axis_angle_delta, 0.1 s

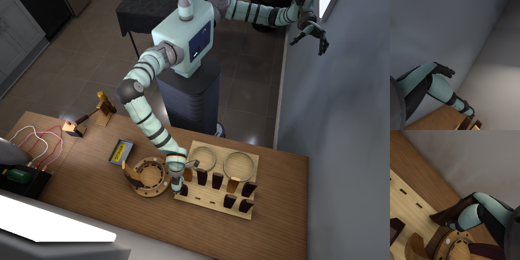R 360 -597 188, -6 19 -98, 32 -93 -20, 15, tips 13 26 105, 17 54 105, 4 53 105. L 539 -21 604, -4 -98 -22, -99 7 -15, 81, tips 13 10 103, 18 -89 104, 3 -89 105. Base. Camera 581 -717 1115, -31 37 -88, 82 57 -5

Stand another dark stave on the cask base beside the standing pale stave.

right position: 0.0 0.0 0.0; gripper: 1.1; thumb: 0.0 -0.1 0.0; index: 0.0 -0.4 0.0; middle: 0.0 -0.5 0.0
left position: 0.1 0.0 0.0
base: 0.0 0.0 0.0
